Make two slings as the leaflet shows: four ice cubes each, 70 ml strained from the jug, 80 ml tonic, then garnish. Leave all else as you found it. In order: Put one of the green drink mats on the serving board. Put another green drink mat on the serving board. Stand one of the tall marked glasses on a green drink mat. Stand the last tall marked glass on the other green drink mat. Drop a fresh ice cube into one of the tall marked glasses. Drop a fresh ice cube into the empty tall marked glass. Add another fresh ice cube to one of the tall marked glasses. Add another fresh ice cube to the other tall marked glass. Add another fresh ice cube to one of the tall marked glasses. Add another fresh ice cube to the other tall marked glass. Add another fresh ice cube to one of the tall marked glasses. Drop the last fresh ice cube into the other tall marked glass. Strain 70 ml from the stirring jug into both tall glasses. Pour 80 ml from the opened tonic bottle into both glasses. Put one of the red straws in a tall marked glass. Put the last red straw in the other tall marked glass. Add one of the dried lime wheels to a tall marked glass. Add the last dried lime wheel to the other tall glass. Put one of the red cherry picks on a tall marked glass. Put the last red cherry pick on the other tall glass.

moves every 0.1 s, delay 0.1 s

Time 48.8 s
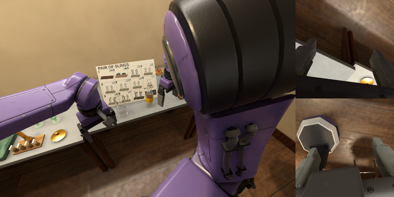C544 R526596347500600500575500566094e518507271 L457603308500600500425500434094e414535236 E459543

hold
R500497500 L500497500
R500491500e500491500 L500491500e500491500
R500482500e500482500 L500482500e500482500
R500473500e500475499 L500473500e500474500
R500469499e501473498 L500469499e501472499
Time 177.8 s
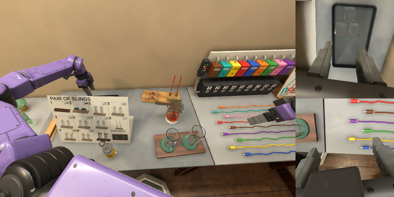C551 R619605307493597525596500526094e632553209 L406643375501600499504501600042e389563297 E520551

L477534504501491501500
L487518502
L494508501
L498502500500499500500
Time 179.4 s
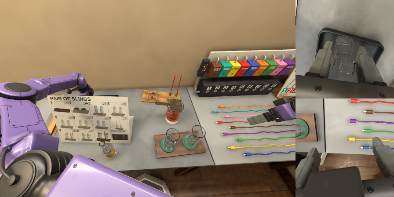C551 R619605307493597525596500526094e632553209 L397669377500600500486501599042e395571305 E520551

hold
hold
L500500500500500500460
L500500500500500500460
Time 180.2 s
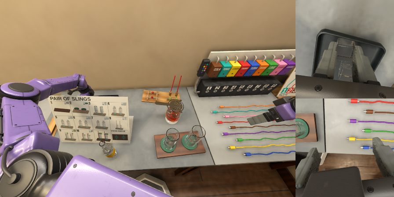C551 R619605307493597525596500526094e632553209 L397671377500600500486500599029e396572306 E520551

L500495500
L500489500
L498477500500502500500
L495465501500505500500
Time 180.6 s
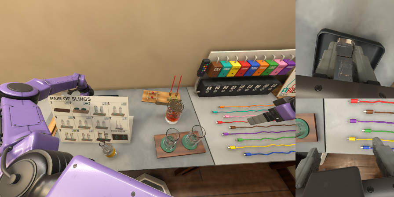C551 R619605307493597525596500526094e632553209 L397669377500600500486500599029e395571305 E520551

L487450503500512500500
L480440506500519500500
L476434507500525500500
L480435506500529500500
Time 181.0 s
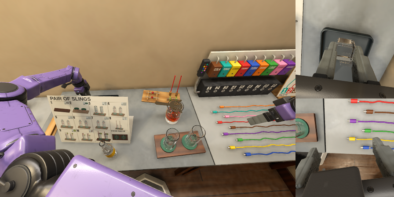C551 R619605307493597525596500526094e632553209 L393655378500600501498499600029e391566301 E520551

L496443503500531501500
L516453500499531501500
L541466496499531501500
L561476492499531500500
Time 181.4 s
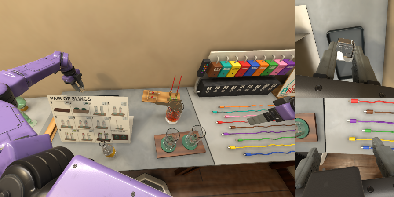C551 R619605307493597525596500526094e632553209 L391635379500600501532499595029e389562297 E520551

L573483489500532500500
L578486488500531500500
L579486488500531500500
L580487488499531499500
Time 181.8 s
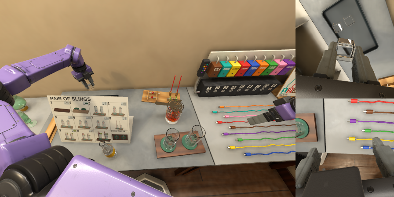C551 R619605307493597525596500526094e632553209 L413627377499600501564500577029e389558297 E520551

L581487488499531499500
L581487488499531499500
L581487488500531499500
L580488487500532499500
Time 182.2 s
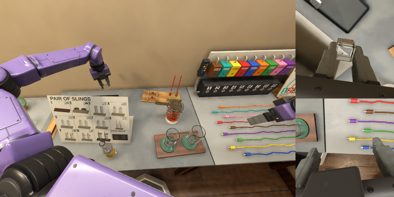C551 R619605307493597525596500526094e632553209 L440623373499600500587501549029e396552303 E520551

L580489484500532499500
L579490481500531499500
L578493476500531499500
L576497471500531499500
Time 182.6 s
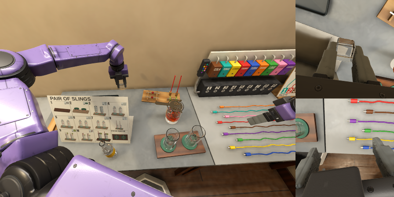C551 R619605307493597525596500526094e632553209 L467619368499600501599501513029e409546310 E520551

L575499465500531499500
L573501462499531500500
L573501460499531499500
L572502459499531499500
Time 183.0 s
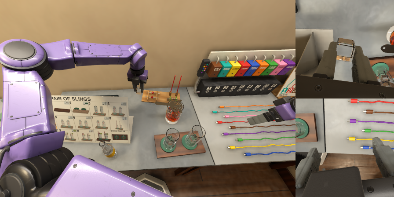C551 R619605307493597525596500526094e632553209 L492618357499600501597501477029e422542315 E520551

L573502459500531499500
L573502459500532499500
L573502459500532499500
L573502459499531499500
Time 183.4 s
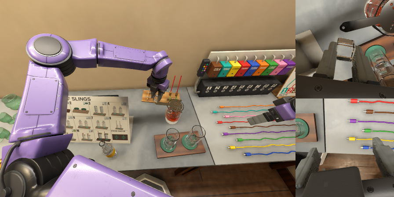C551 R619605307493597525596500526094e632553209 L516618344499600501582501443029e440541319 E520551

L572503458499531499500
L571503457499531499500
L567505453500531499500
L563508449500531499500
